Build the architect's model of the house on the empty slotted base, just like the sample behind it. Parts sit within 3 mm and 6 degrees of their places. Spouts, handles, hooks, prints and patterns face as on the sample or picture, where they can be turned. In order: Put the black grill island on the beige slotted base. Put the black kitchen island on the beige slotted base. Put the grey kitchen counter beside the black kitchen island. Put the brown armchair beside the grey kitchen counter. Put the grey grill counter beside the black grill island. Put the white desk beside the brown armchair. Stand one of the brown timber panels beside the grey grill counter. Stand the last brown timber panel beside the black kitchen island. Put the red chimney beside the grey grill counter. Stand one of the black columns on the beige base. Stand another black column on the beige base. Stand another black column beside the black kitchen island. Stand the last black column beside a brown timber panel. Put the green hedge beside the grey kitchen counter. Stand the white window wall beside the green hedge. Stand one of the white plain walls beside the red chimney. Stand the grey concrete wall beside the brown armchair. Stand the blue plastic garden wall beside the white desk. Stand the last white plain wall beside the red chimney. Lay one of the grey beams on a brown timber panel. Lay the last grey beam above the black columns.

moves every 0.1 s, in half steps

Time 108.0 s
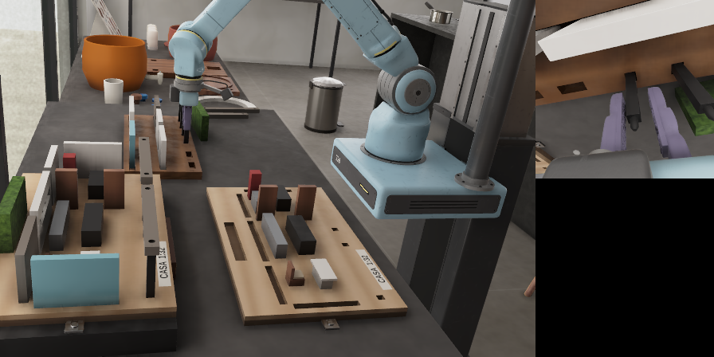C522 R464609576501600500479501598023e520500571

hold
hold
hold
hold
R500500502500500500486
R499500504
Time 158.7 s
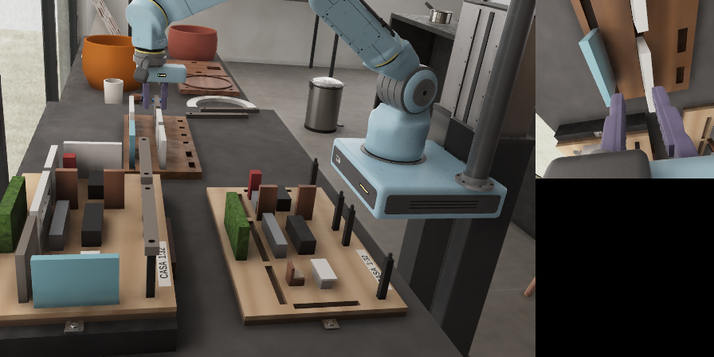C522 R443591555501600500598499521027e518510552

R445500598
R447502594
R450510590
R452520584
R465530564
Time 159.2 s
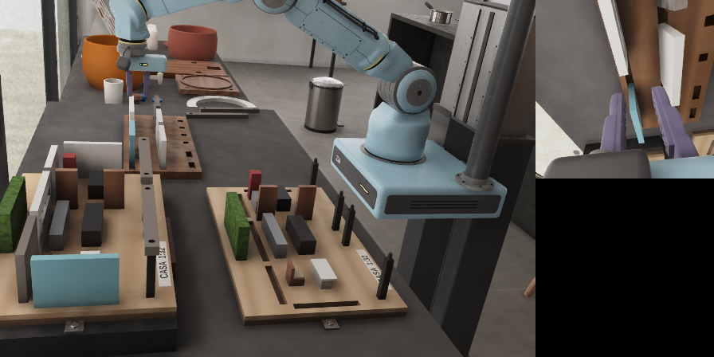C522 R429593581501600499598499521027e506521568

R479532540
R490518515
hold
R500500500
hold
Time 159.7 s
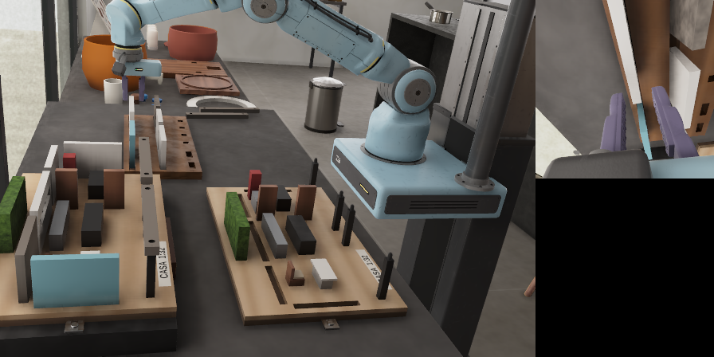C522 R426597586501600499598499521027e503525572

R500502502500500500496
R499510504
R498524512
R497544522
R496556528
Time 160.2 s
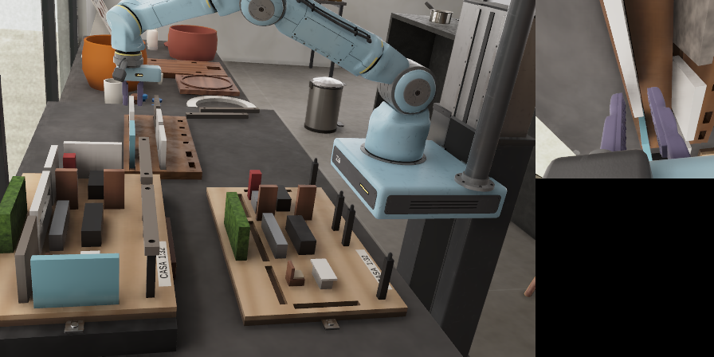C522 R425602589501600499598499521023e501528573

R497550522
R498530514
R499514508
hold
hold
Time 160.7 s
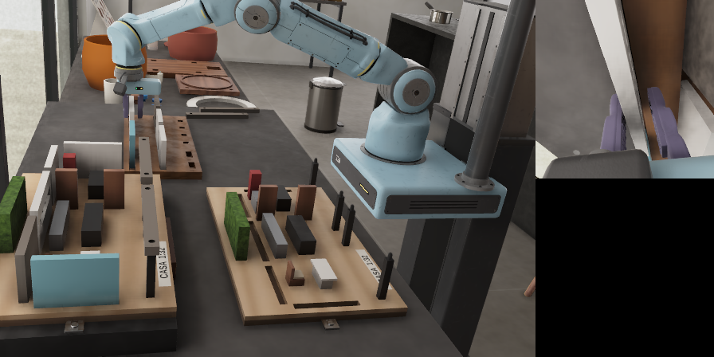C522 R425610592501600499598499521023e499532576

hold
R504500501500500500486e503498490
R506500501
hold
R502498500
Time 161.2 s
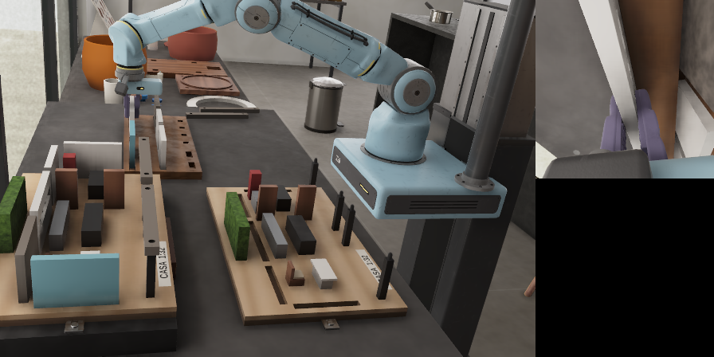C522 R426610592501600499598499521011e500532574

R500486500
R500468498500500500497
R507440491500500500497
R515418480500500500497
R525410461500500500497
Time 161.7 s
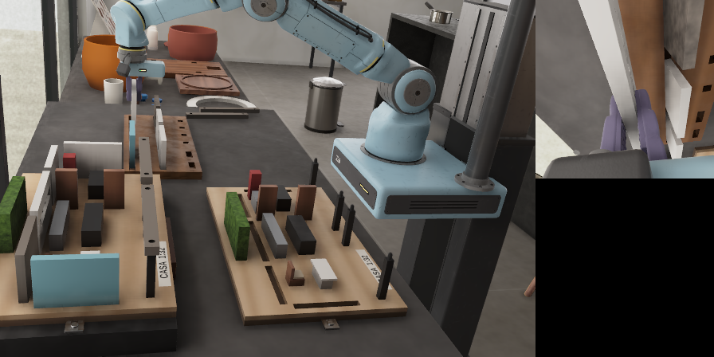C522 R427598590501600499598500521011e503524573

R533416446500500500497
R541434433500500500497
R549450422500500500497
R554470414500500500497
R556486411500500500497
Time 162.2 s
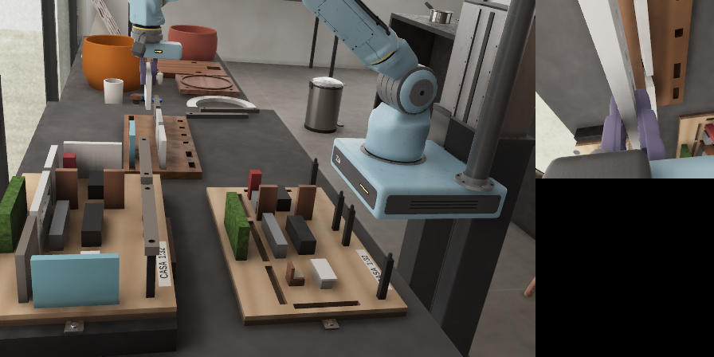C522 R441582569500600499598500521011e516508561

R556498411500500498497
R557500409502500498497
R557500409500500500497
R559498405500500500497
R559498407500500500497
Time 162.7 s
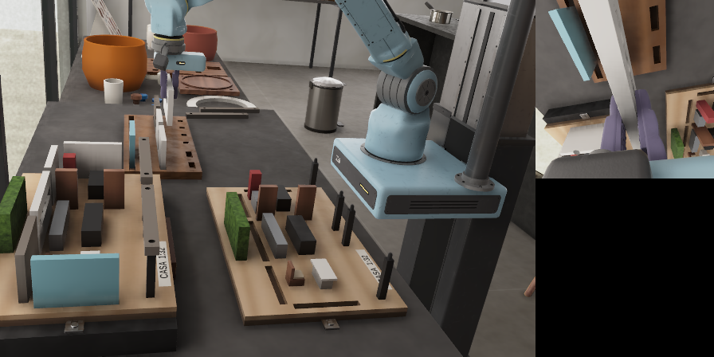C522 R457582544501600500598500521011e530500547

R557500409
R556500411
R559500409
R559500409
R559500407
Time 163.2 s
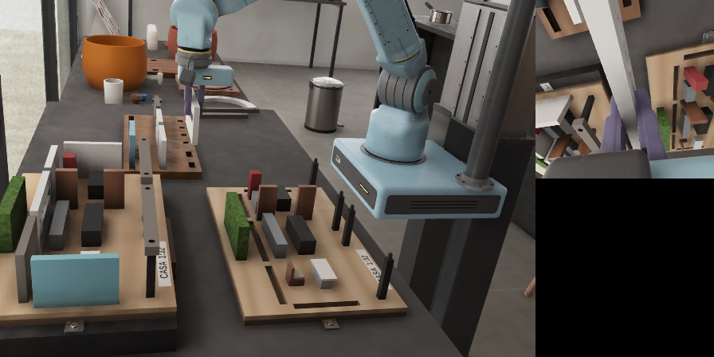C522 R473582519500600500598500521011e543496536

R557500409
R559500407
R559500407
R557500409
R556500411
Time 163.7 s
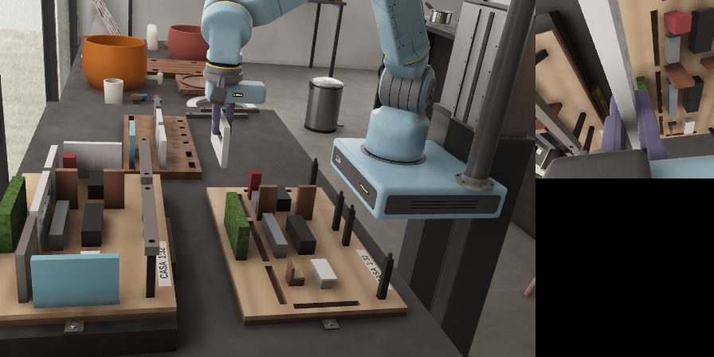C522 R487582497501600500598499521011e554496526

R557502409
R556510411
R556522413
R551542420500500500497
R544560427500500500497
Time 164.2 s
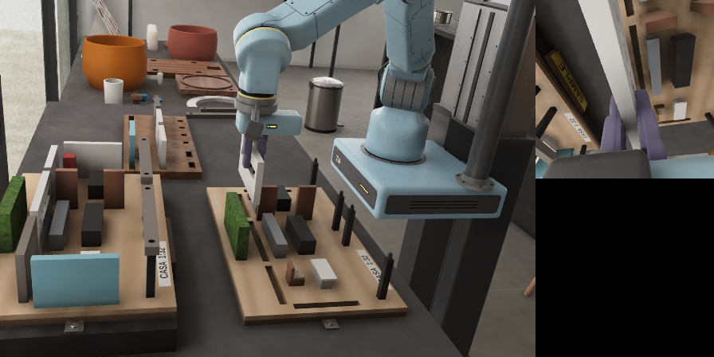C522 R502587473501600501598499521011e562502515

R536576442498500500497e513548451
R528580457
R515564478
R505542491
R502518498
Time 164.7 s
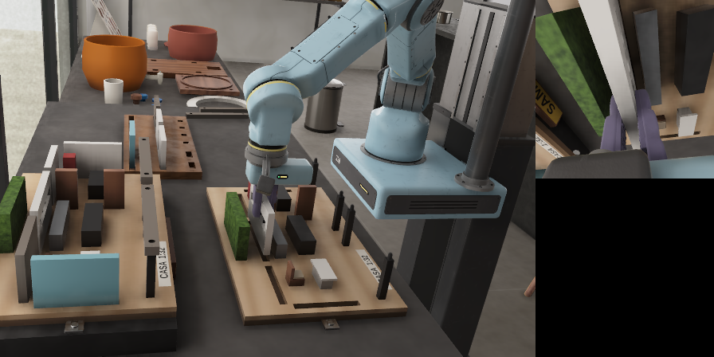C522 R508605463501600500598499521011e564513506

hold
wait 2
R500502502
R500508502502500498500
R500512502
R498512500
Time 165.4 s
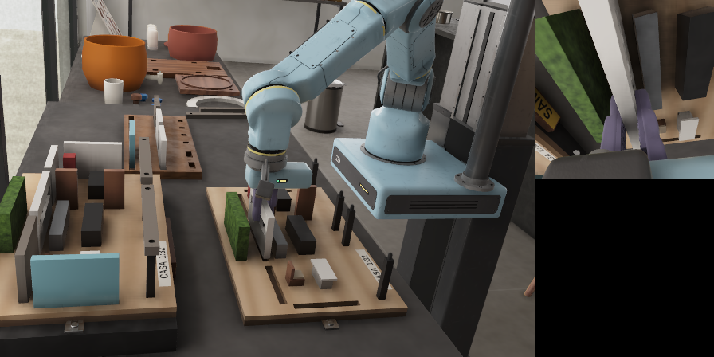C522 R508607463502600501598498521011e563514505

R500510500
R500510500
R500510502
R500508502
hold
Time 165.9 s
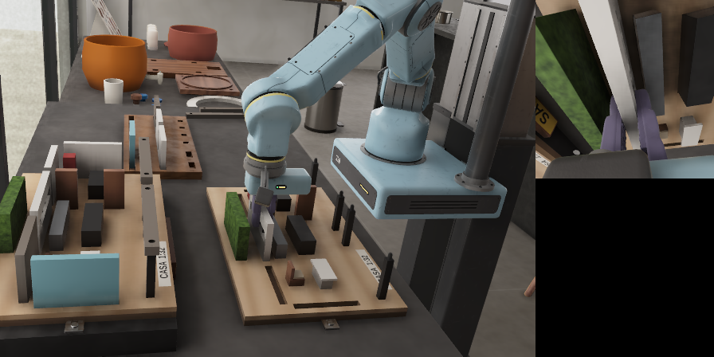C522 R509609463501600500598498521011e563515505

hold
R498502502500500500512
R496502499
hold
R498498500
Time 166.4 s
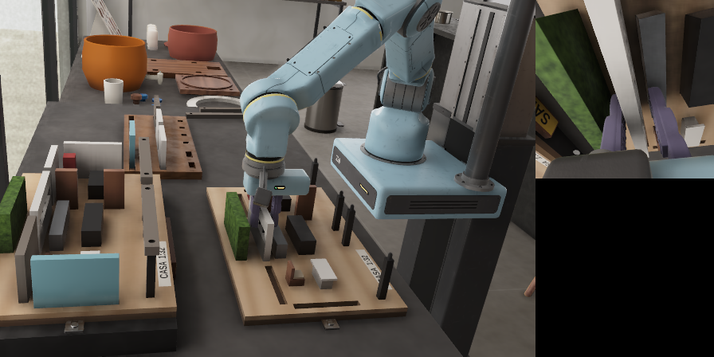C522 R508610463502600500598498521023e563515504

R500488500
R500472500
R500446500
R497426504
R490430515
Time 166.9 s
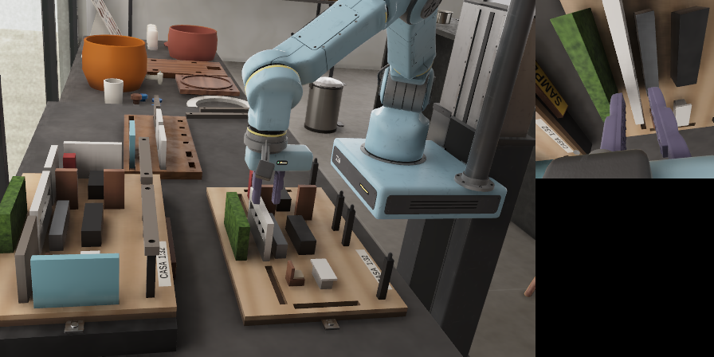C522 R507597464501600500598499521023e564510508

R478446531
R463470554
R450488572
R443498581
R438500585
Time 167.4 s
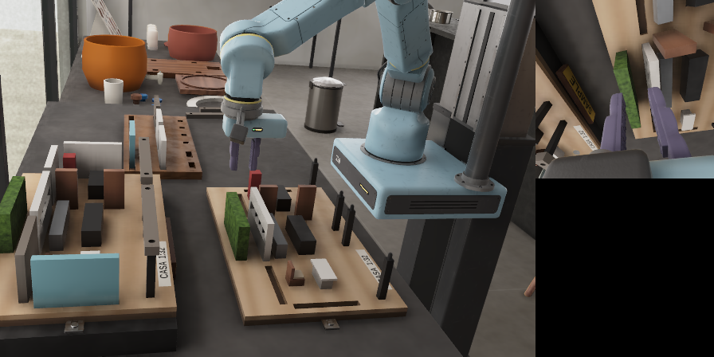C522 R495591481501600500598499521023e559503516

R440498585
R442500585
R440500585
R440500583
R440500587
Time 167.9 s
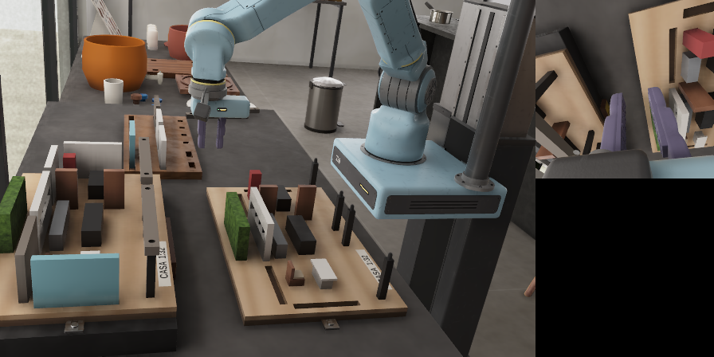C522 R481591502502600500598499521023e547501526

R440500585
R440500585
R440500585
R442498585
R443500581
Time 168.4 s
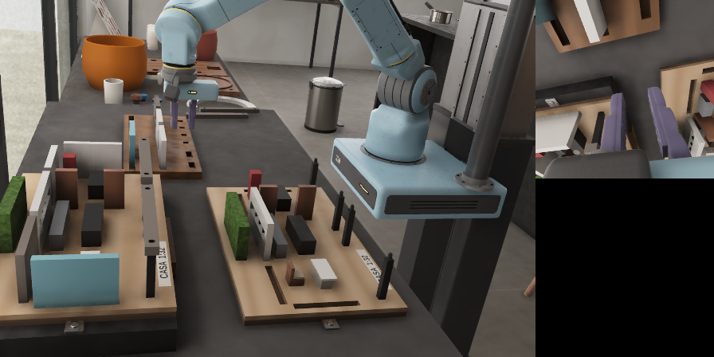C522 R463591527501600500598499521023e535502536

R443512579
R448524572
R465530552
R480528532500500502500
R490518515
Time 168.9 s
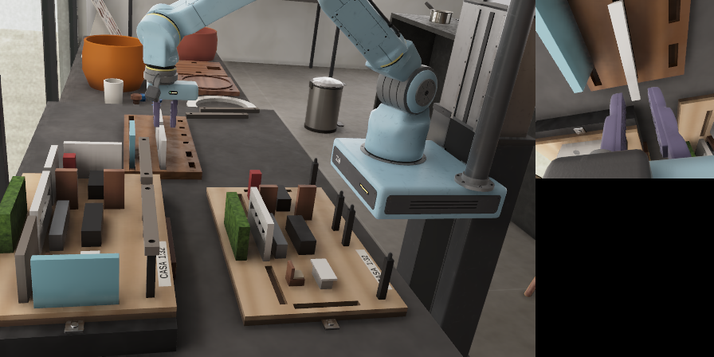C522 R452597541501600499598499521023e524508543

hold
hold
hold
R499510504
R499524510
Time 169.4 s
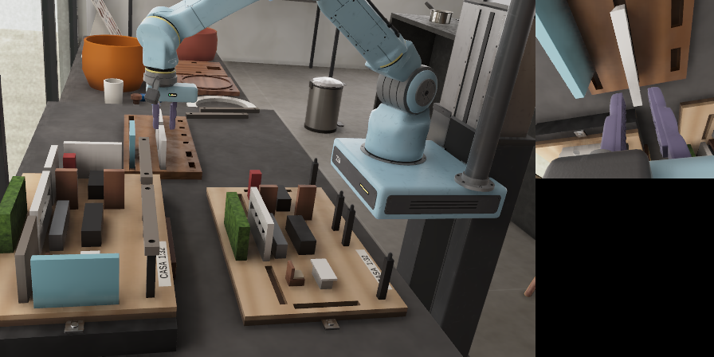C522 R452599542501600499598499521023e524508544

R500544516
R499554520
R497546520
R498530514
R501514506
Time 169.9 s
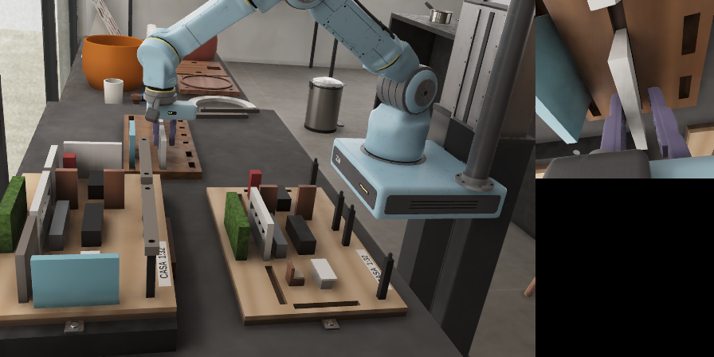C522 R452610547501600499598499521023e519513545

hold
hold
hold
R500500500500500500486
hold
hold
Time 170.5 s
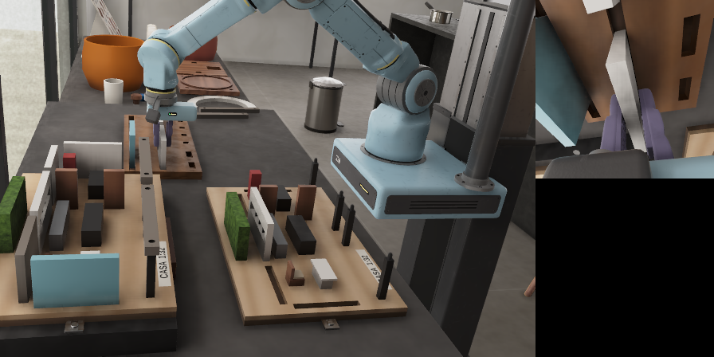C522 R452610547501600499598499521014e519513545

R502498500
R502486500500500500496
R502470498
R507448491500500500504
R517430482
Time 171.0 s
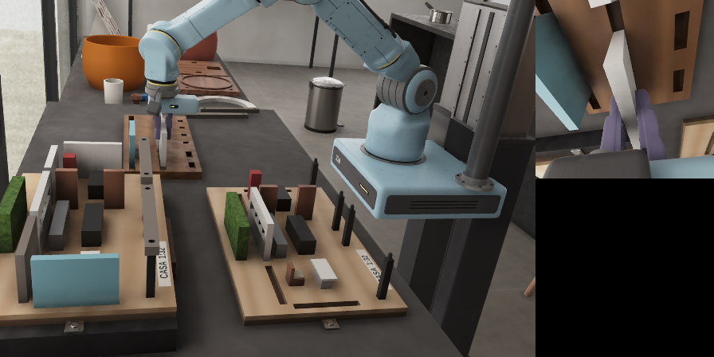C522 R453604546501600499598500521011e522509545

R535434466
R551452450
R563476436
R570490429
R572498427
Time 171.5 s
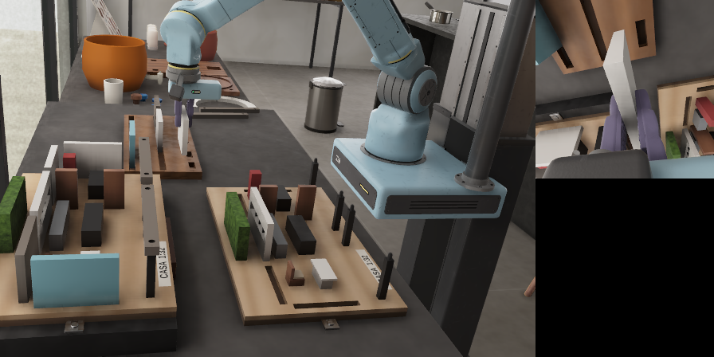C522 R465593534501600499598500521011e536499539

R572500427
R574500427
R572502427
R572508429
R570518433
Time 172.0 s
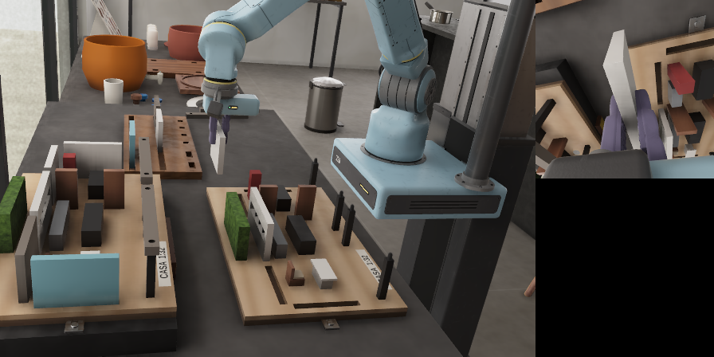C522 R485593514501600500598500521011e550495531

R565536434
R556550443
R540548459e517522462
R526534475
R512518487
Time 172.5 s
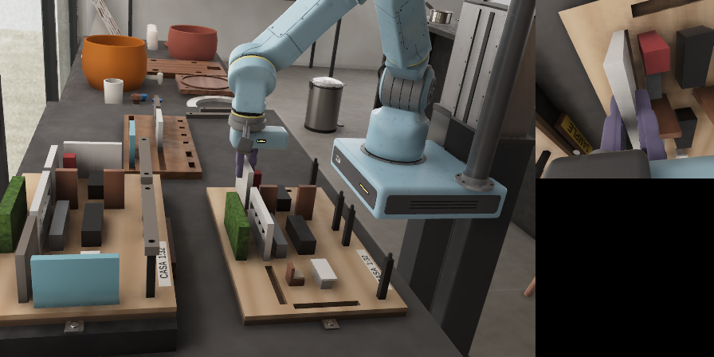C522 R500604499501600500598499521011e557499521

hold
R500498500
hold
R500500500
R502504502
R502508502
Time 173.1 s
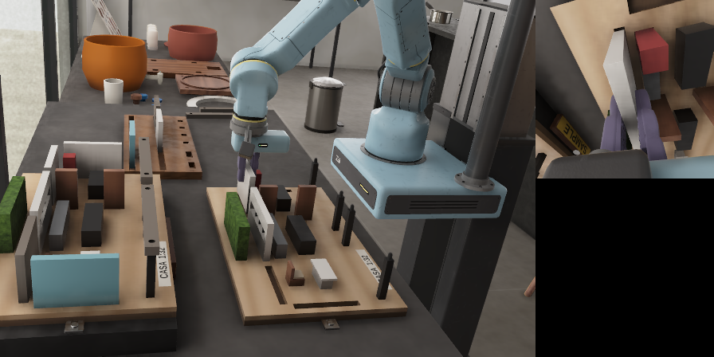C522 R501605499501600500598499521011e557500521

R500510502
R500512500
R500512500
R500512500
hold
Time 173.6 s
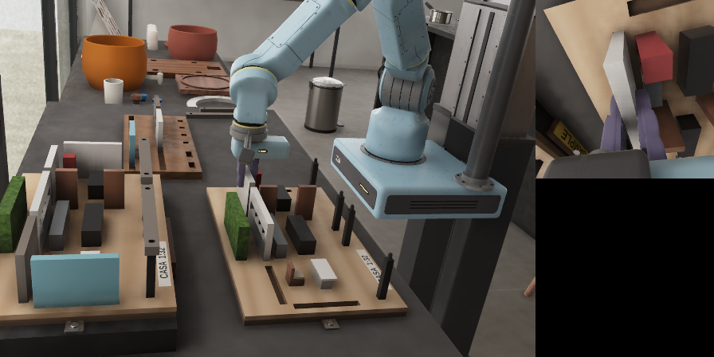C522 R501609499501600500598499521011e556501520

R500504500
hold
hold
R500500500500500500512
R498500500
hold
